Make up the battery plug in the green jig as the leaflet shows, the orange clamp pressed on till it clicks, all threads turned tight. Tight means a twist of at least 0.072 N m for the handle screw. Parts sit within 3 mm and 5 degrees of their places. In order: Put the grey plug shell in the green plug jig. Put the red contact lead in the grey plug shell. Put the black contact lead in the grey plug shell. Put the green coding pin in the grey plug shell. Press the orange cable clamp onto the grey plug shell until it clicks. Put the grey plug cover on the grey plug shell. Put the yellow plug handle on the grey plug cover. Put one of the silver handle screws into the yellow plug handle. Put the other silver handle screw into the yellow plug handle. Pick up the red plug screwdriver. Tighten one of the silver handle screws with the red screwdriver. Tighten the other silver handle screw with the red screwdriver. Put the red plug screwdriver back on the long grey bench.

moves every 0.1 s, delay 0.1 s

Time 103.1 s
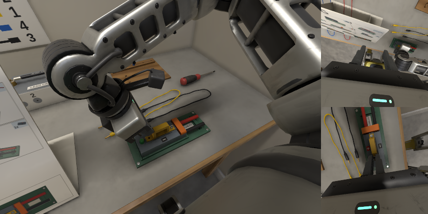C547 R492576299536591519546500411008e529504328 L434512284500600500586500550050e408471218 E470547

R500503499
hold
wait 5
R499501500
R499504499
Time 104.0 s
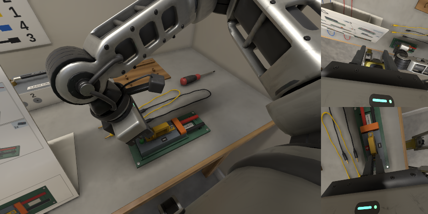C547 R492577299536591519546500411008e529505329 L434512284500600500586500550050e408471218 E470547

R500506499
R500506500
R500505500
R500505500
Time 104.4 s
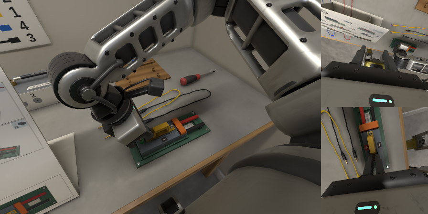C547 R492579299536591519546500411008e528507329 L434512284500600500586500550050e408471218 E470547

R500507500
R500500500
hold
hold
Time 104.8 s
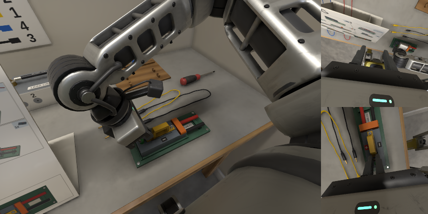C547 R492579299536591519546500411008e527507329 L434512284500600500586500550050e407471218 E470547

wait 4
R500501500
R500503500
R500504500
hold
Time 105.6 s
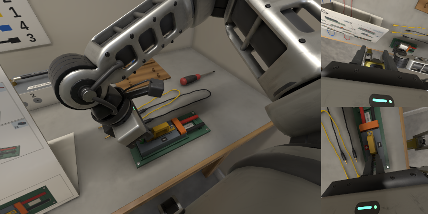C547 R492579299536591519546500411008e528507329 L434512284500600500586500550050e407471218 E470547

hold
R500503500
hold
R501503500
hold
R499502499
hold
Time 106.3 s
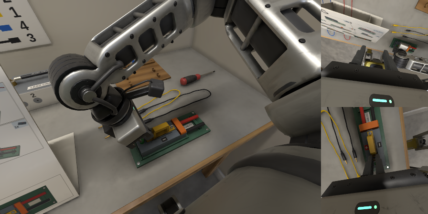C547 R492579299536591519546500411008e528507329 L434512284500600500586500550050e408471218 E470547

R500503501
R500503501
hold
R501503502
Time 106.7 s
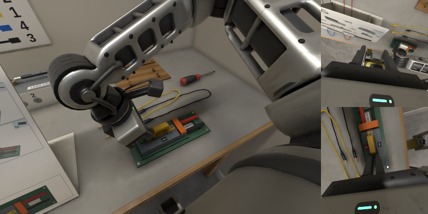C547 R492579299536591519546500411008e527507329 L434512284500600500586500550050e407471218 E470547

hold
R502503502
R503503501
R503503499
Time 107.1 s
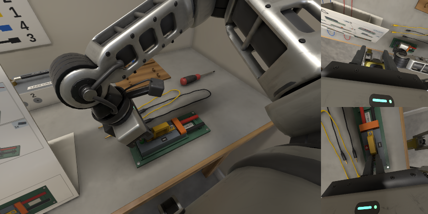C547 R492579299536591519546500411008e528507329 L434512284500600500586500550050e408471218 E470547

hold
R501503498
R500503497
hold
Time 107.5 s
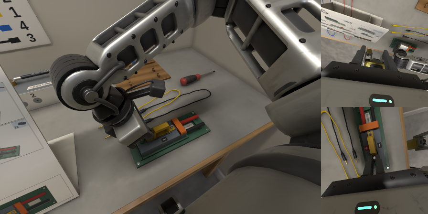C547 R492579299536591520546501411008e528507329 L434512284500600500586500550050e408471218 E470547

R499503497
hold
R500502500
R501501502
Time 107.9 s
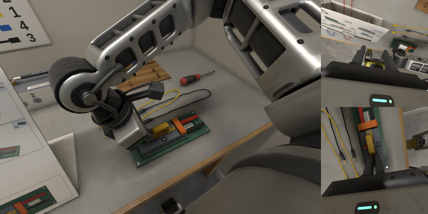C547 R492580298536591519546500411008e527507329 L434512284500600500586500550050e408471218 E470547

hold
R500502500
R500503500
R500503500
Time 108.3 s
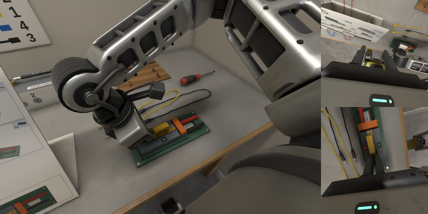C547 R492580298536591519546500411008e528508329 L434512284500600500586500550050e408471218 E470547

R499503500
R499503500
R500503500
R500503500
